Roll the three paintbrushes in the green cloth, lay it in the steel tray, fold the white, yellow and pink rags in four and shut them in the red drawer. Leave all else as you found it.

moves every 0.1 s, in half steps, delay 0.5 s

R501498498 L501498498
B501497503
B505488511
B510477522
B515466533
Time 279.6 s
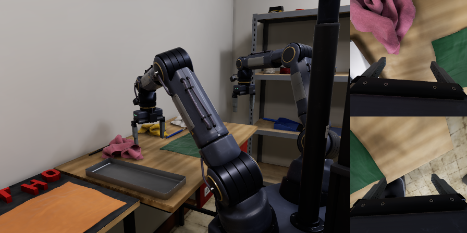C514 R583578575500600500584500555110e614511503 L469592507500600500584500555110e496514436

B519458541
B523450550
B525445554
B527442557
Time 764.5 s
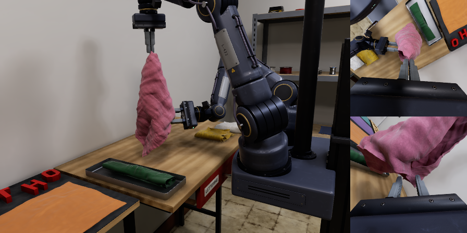C514 R484567508405497470486416552032e564507567 L476503496500600500405500468003e528472445

hold
hold
hold
hold
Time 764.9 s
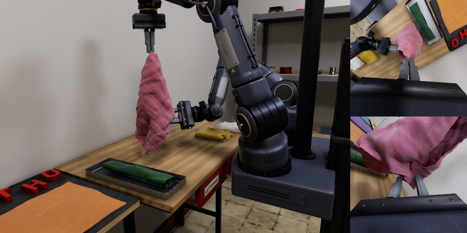C514 R481567508405497470486416552032e563507566 L476503496500600500405500468003e528472445

hold
R498500504500500500497
R496502508
R498502507500500500494
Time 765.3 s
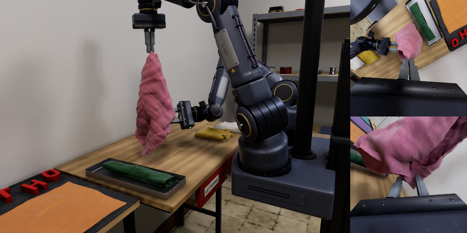C514 R481567508405497470486416552032e563507566 L476503496500600500405500468003e528472445

R500502503
hold
hold
R502498499500500500493
hold
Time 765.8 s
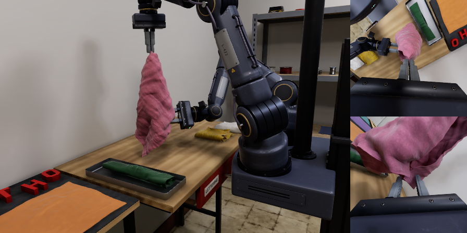C514 R481567509405497470486416552032e563507567 L476503496500600500405500468003e528472445

R502498499500500500494
hold
hold
hold
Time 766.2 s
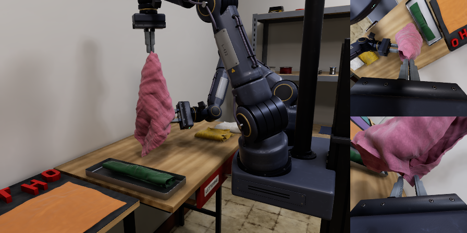C514 R481568509405497470486416552026e563507567 L476503496500600500405500468003e528472445

R502498499500500500495
hold
R502498499500500500497
hold
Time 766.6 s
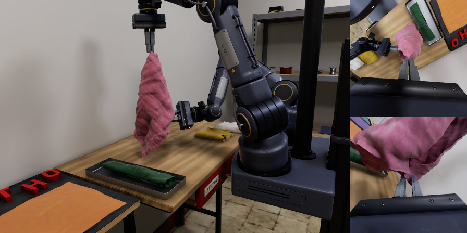C514 R481568509405497470486416552013e563507567 L476503496500600500405500468003e528472445

hold
hold
R502500499501500502497
R502500499500500500504
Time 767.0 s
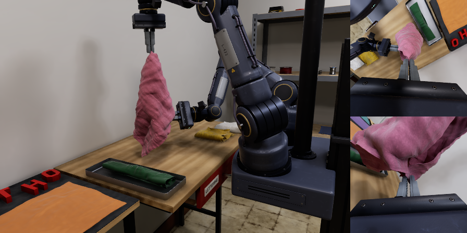C514 R481567509405497470486416552006e563507567 L476503496500600500405500468003e528472445

R507498502498500494500 L504500495500504500500
R516496508498498487500 L506502491500508500500
R524494512500498483500 L507502490500510500500
R527494513500498480500 L509504489500512500500
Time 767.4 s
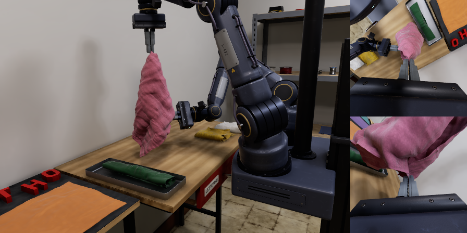C514 R481567509405497470486416552002e563507567 L476503496500600500405500468003e528472445

R525492514500500480500 L509506489500512500500
R525492514499500481500 L509506489500510500500
R525490514499498481500 L508506487500510500500
R525488514499498481500 L508506487500512500500
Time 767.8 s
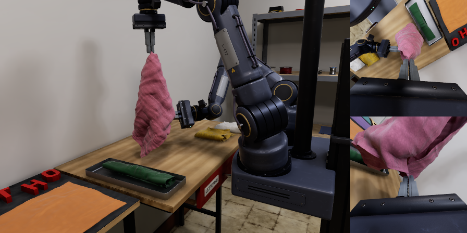C514 R482567511405503469480417553002e568502567 L476504495500600500404500471003e529471443

R525486511499498481500 L511506487500512500500
R527488513497498480500 L511508487500512500500
R527486513499498481500 L511508487501512502500
R527486513500500480500 L511508487500510500500
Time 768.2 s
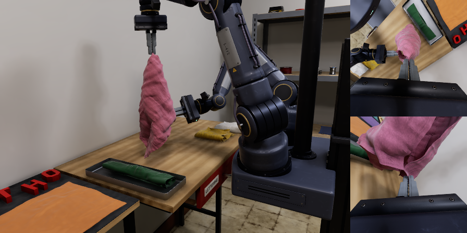C514 R487566514406515469470421553002e576495565 L477505493500600500402500479003e530471440

R528486512499498478500 L511508487500512500500
R529484513497498480500 L509510486500514500500
R529484513499498481500 L511510487500514500500
R526486508500498483500e555520531 L511508487500512500500
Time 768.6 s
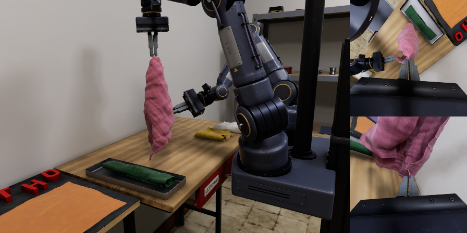C514 R493564517410528467457427554002e588487563 L479507491500600500401500488003e531470436

R524488509498498484500e554546557 L509508489500510500500
R523486511499500486500e552576581 L510510490500510500500
R523478518499502486500e550592585 L512512489500512500500
R527474517499500486500e542576561 L511512487500512500500
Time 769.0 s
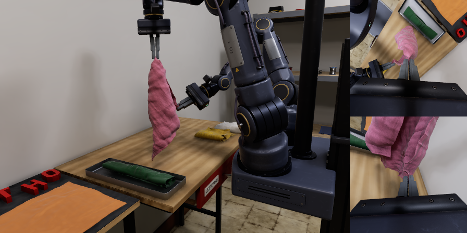C514 R499561520416541466446435554002e601482561 L481509488500600500400500497003e532469432

R531472512500498483500e534554537 L511512485500512500500
R533472511499498478500e527538523 L513514483500514500500
R534470510498496477500e519524513 L515516484500516500500
R531470509499496478500e512512506 L515514484500516500500
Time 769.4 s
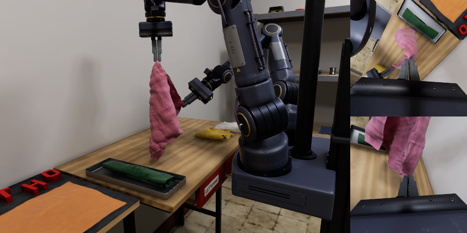C514 R504558522422552465438442554002e613491572 L483511486500600500400500505003e533468428

R529472506499498478500 L513514483500516500500
R525472504499500478500 L513514483500514500500
R524470502497500480500 L514512485500514500500
R524470499499498481500 L512510486500512500500
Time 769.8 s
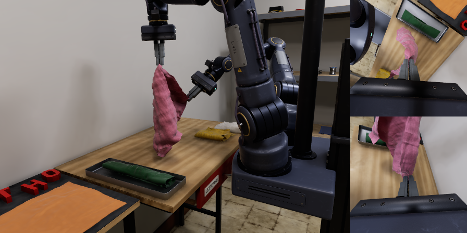C514 R510552526429561465431451554002e621504581 L485515483500600500401500515003e535468424

R522470499499498481500 L512512486500512500500
R519470499500498483500 L512512486500512500500
R519470499500498483500 L512510486500512500500
R520470497499500481500 L513510488500512500500
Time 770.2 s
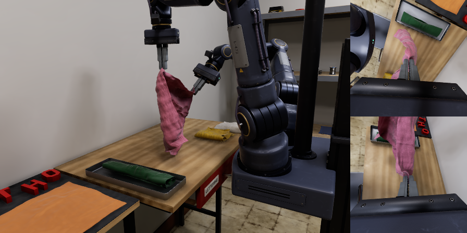C514 R516546528441572463424464553002e623504581 L488518480500600500404500526003e536468419

R520468497499500481500 L513510488500510500500
R518468497500498483500 L512510486500510500500
R516470495500498483500 L512510486500512500500
R516468495499500481500 L513508488500512500500
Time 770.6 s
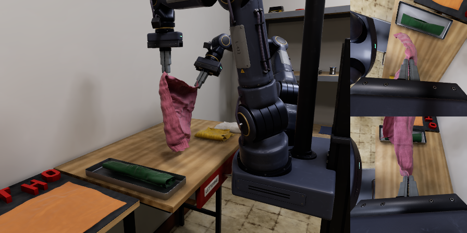C514 R521540529451579462419475553002e622502579 L490521478500600500406500535003e537468415

R515466494499500481500 L513508488500512500500
R512468493498498484500 L512508489500512500500
R509480496
R503494498500500497500 L503500498
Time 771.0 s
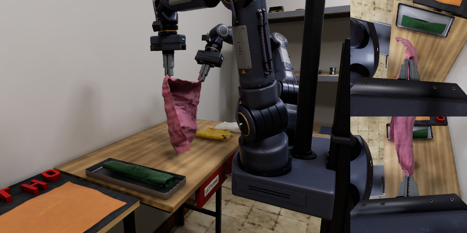C514 R525532529464585461415488552002e618497576 L493524475500600500410500544003e538468411

hold
R502500499
hold
hold
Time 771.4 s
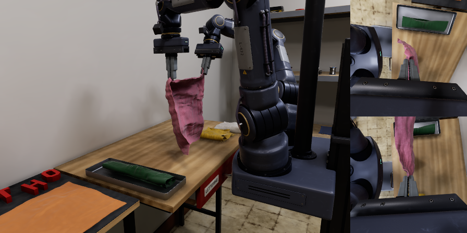C514 R528526528475588460414499552002e615494574 L495526473500600500414500551003e539469408

hold
hold
hold
hold
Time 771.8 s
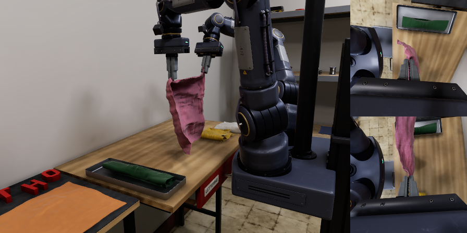C514 R528526528476588460414500552002e615493574 L495526473500600500414500552003e539469408

hold
hold
hold
hold
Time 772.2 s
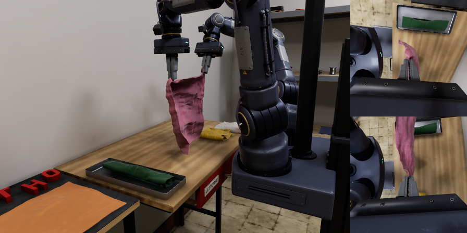C514 R528526528476588460414500552002e615493574 L495526473500600500414500551003e539469408

R535500487503500498500 L534500482
R569502476506500495500e552494487 L565502467
R584502469509500496500e558498488 L578502461
R574504473508500494500e547502493 L571504465
R563506474507500492500 L560506471
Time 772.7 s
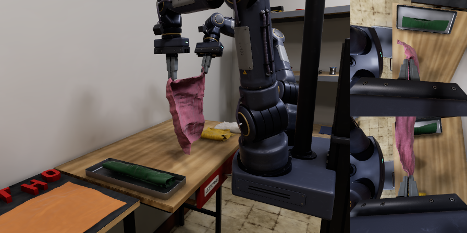C514 R528526528476588460414500552002e615493574 L495526473500600500414500551003e539469408

R557508473506498495500 L555506470
R554508473505498496500 L552506469
R550506473 L548508470
R544508473 L544510473
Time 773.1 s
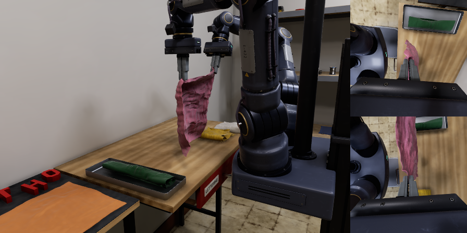C514 R540526524477590464415499552002e624492572 L506526468500600500414500551003e542471398

R541510475 L541510475
R531512482 L530512480500500500500
R521516487 L519516486e496514481
R510524493 L510524493
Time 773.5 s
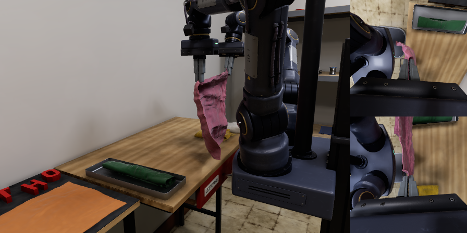C514 R552528518480593468414499552002e630494572 L518528461500600500414500551003e543475388

R505534496e510508503 L503534498
R503546500e510508503 L502544499
R500552500 L502552499
R500554500 L499554498
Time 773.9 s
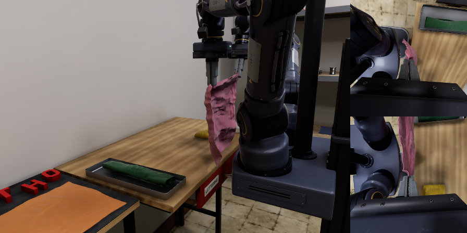C514 R561530513480593468414500552002e634498574 L527530456500600500414500551003e545479380

R500550500 L497550500
R492544506 L492544503
R481538511 L483540510
R467534519 L467536519
